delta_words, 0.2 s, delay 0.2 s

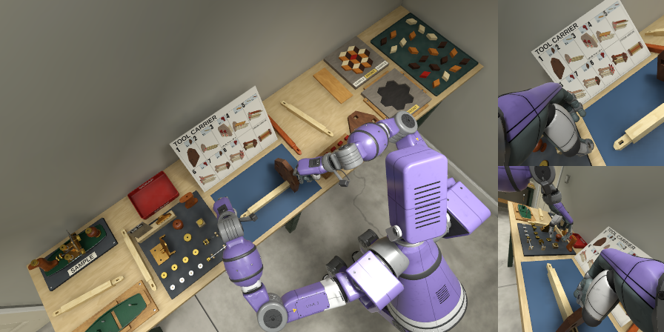R 112 1127 376, -17 98 -12, -97 -15 18, 0, tips 21 44 80, 18 46 124, 6 44 74, -10 40 66. L -159 1183 278, 7 100 3, 51 -1 -86, 40, tips 15 -19 124, 23 -75 125, 6 -74 126, -10 -40 67. Base. Camera 1349, -7 93 36, 100 8 0

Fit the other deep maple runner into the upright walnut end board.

R left 1t500500501i500501501m500500500r500499500 L down 1 tipaway 0 close 1t500500500i500500500m500500500r500500500 B507536500
